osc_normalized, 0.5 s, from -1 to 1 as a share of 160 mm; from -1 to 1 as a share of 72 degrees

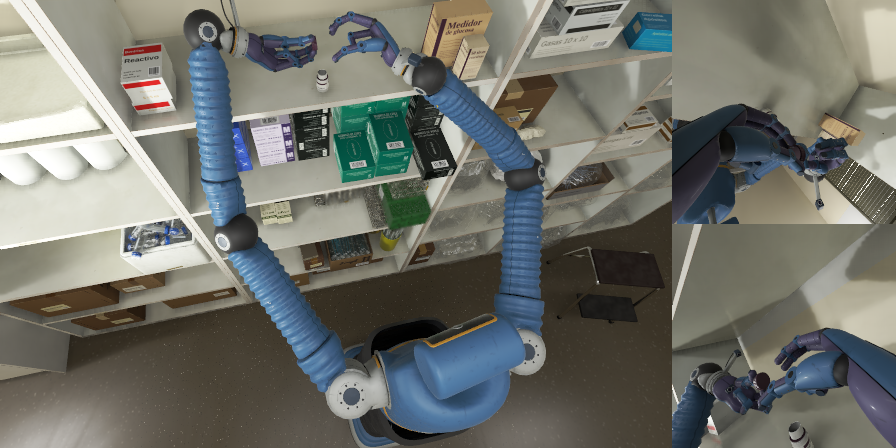R 733 136 1831, 9 99 -7, 89 -5 45, 52, tips 15 8 144, 24 75 142, 7 75 142, -9 32 70. L 746 201 1831, -18 -97 14, -25 18 95, 24, tips 14 -23 144, 23 -63 142, 7 -62 142, -9 -35 58. Camera -21 311 2400, 44 -11 -89, -21 -98 2

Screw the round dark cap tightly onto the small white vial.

[0.029, 0.186, -0.004, 0.019, -0.008, -0.006, 0.22, 0.000, 0.020, 0.000, 0.000, -0.023, -0.002, 0.000, -0.020, 0.002, 0.000, 0.001, 0.010, -0.001, 0.003, 0.000, 0.000, 0.000, 0.000, 0.84, 0.000, 0.000, 0.000, 0.000, 0.000, 0.000, 0.000, 0.000, 0.000, 0.000, 0.000, 0.000]
